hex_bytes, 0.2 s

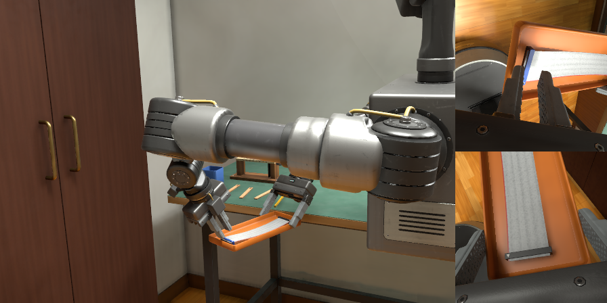R 116 503 1373, -53 70 -47, -67 0 75, 99. L -31 479 1240, 37 87 33, 65 -50 58, 17. Camera 556, -1 22 98, 100 4 0

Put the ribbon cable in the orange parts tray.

7EF7F87EE8008008002F380384664E8008008007C3
